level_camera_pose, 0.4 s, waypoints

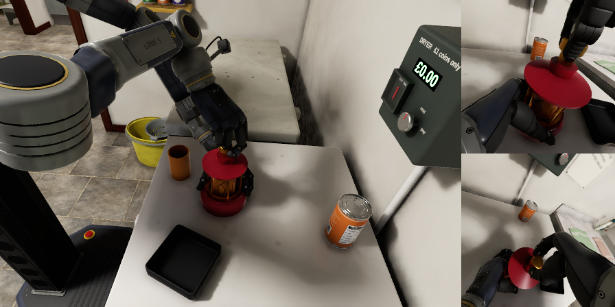R 9 376 453, 0 100 0, 77 0 -63, 25, tips 16 25 125, 23 65 125, 6 66 125, -10 40 66, -21 39 59. L 8 523 456, -7 64 -77, -100 0 9, 96, tips 15 14 122, 22 -104 124, 4 -108 124, -12 -106 122, -28 -102 103. Base. Camera 556, 3 66 75, 100 -5 0
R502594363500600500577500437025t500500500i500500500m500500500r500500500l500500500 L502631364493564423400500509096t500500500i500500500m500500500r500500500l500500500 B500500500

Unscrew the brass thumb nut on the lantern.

R502594363500600501599500516008t501519494i499492497m500492496r500500496l501500496 L502631364493564424400500509090t494467504i499517504m502514501r501509502
